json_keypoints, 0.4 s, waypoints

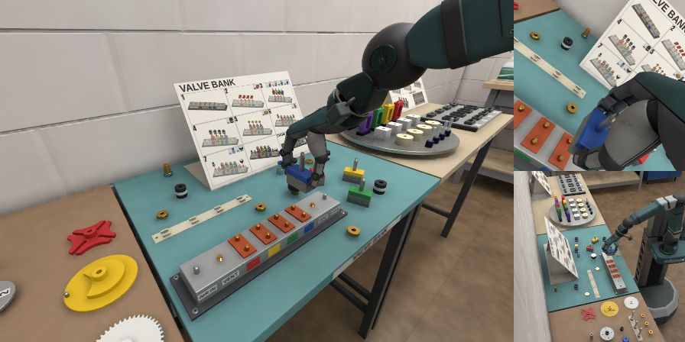R 146 -490 134, 7 0 -100, 4 -100 0, 47, tips 16 15 125, 21 76 126, 4 77 125. Base. Camera 437 -197 360, -48 -74 -47, -83 55 -2
{"arm": {"points": [137.9, -490.2, 253.3, 145.0, -456.5, 133.5, 147.8, -523.7, 133.7], "thumb": [15.6, 14.6, 124.7], "index": [20.9, 76.4, 125.7], "middle": [4.2, 77.3, 125.4]}, "base": [0.0, 0.0, 0.000]}

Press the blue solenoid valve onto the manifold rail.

{"arm": {"points": [139.9, -491.2, 218.0, 147.4, -464.7, 98.3, 149.7, -517.5, 98.4], "thumb": [16.5, 28.5, 122.7], "index": [20.2, 67.9, 124.3], "middle": [4.3, 71.7, 124.3]}, "base": [0.1, 0.0, 0.000]}
